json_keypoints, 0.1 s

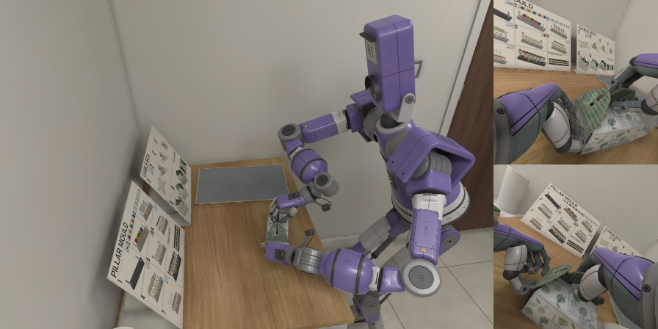R 468 37 99, 30 -4 -95, 94 -12 31, 0, tips 16 45 122, 21 58 125, 4 58 124, -13 56 123. L 489 98 43, -19 -74 -64, -97 24 0, 14, tips 17 -27 106, 18 -67 108, 6 -44 74, -10 -40 66. Base. Camera 683 949 948, -10 -84 -54, -99 13 -3
{"right": {"points": [431.3, 42.2, 213.1, 458.4, 38.7, 95.8, 477.3, 36.2, 102.0], "thumb": [15.7, 45.2, 121.5], "index": [20.5, 58.3, 125.2], "middle": [4.3, 57.8, 124.5], "ring": [-13.0, 55.5, 122.8]}, "left": {"points": [510.9, 187.4, 120.2, 472.1, 102.3, 43.1, 505.2, 93.9, 43.2], "thumb": [16.7, -26.5, 106.0], "index": [17.5, -67.4, 107.8], "middle": [6.4, -43.8, 74.0], "ring": [-9.9, -40.1, 66.0]}, "base": [0.0, 0.0, 0.000]}

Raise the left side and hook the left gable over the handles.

{"right": {"points": [431.4, 42.2, 210.7, 458.2, 38.5, 93.4, 477.0, 36.0, 99.5], "thumb": [17.0, 56.2, 116.7], "index": [20.4, 48.5, 122.1], "middle": [4.8, 53.2, 122.5], "ring": [-13.0, 53.5, 121.8]}, "left": {"points": [509.2, 180.6, 122.1, 470.3, 95.4, 45.1, 503.5, 87.0, 45.2], "thumb": [16.7, -25.7, 106.1], "index": [16.5, -67.5, 107.8], "middle": [6.4, -43.4, 73.3], "ring": [-9.8, -40.1, 66.2]}}
